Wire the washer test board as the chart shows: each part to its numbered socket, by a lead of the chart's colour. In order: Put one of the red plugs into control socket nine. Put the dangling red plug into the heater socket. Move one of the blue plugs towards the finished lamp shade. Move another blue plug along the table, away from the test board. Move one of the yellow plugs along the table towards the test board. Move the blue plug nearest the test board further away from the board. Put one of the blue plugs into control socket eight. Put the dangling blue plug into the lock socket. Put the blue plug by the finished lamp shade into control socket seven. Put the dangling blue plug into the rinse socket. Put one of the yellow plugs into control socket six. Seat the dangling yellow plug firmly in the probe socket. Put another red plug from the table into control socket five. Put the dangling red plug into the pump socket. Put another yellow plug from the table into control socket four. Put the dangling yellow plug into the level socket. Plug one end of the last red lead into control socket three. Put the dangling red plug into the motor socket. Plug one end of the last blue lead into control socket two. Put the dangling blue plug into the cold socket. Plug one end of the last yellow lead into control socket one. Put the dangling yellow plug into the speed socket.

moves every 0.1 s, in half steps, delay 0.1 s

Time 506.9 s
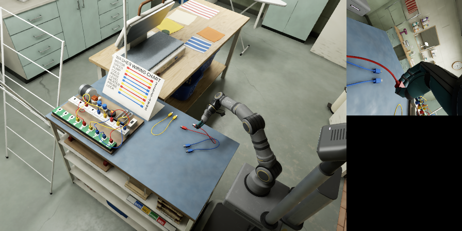C547 R573775488454588492454468417012t512526604i518550605m504550605e627716447

R569354459469536555500
R556354466472536562500
R544354472475538564500
R533358478476536569500
R524360482478536569500
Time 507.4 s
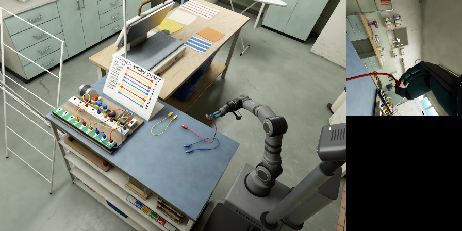C547 R585745480421561493456435438012t512525604i518549605m504550605e644702434

R517364487480534571500
R511366488479532573500
R508368489479528575500
R504368489479526575500
R504370489477524575500
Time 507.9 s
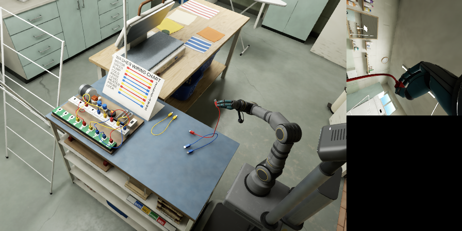C547 R587716477401515508483412457012t512525604i518549605m504550605e654698421

R505372487475520575500
R505376485473516574500
R507386483472512570500
R507404485476508559500
R505426487479506545500t503518494i499489496
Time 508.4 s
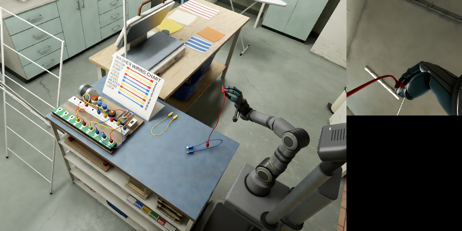C547 R589690475407469521525407472012t512525604i518549605m504550605e659697412

R504450493486504532500
R501468494490502520500
R500484498t503513496i499492497m499495498
R498492500499500506500
Rm500495498
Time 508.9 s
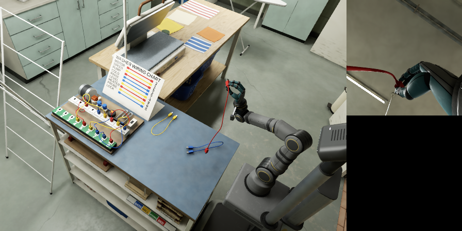C547 R590681473415454526541411479012t513525604i518550605m504550605e661697410

hold
hold
hold
hold
hold
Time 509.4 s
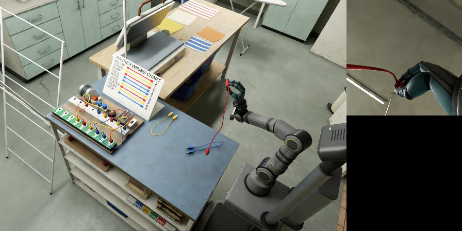C547 R590680473416453526542412479012t514525604i518550605m504550605e661697410

hold
hold
hold
Rt500513496
hold
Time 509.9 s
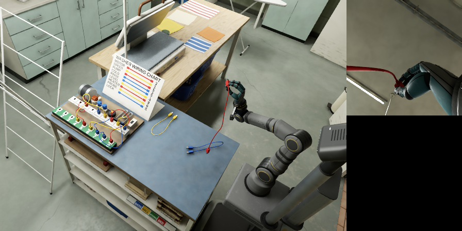C547 R590680473416453526542412479012t514525604i518550605m504550605e661697410

hold
hold
hold
hold
hold
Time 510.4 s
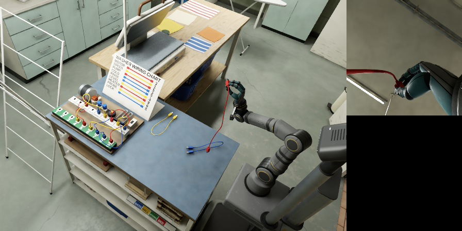C547 R590680473415453526542412479012t513525604i518550605m504550605e661697410

hold
hold
hold
hold
hold
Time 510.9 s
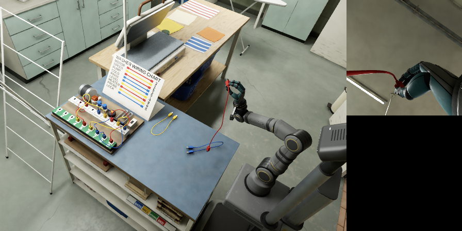C547 R590680473415453526542412479012t513525604i518550605m504550605e661697410

hold
hold
hold
hold
hold
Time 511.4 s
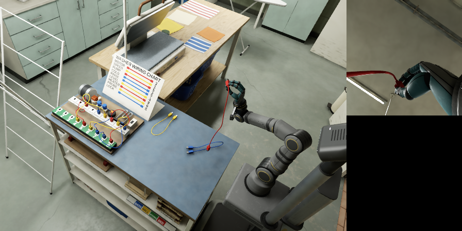C547 R590680473415453526542412479012t513525604i518550605m504550605e661697410

hold
hold
hold
hold
hold
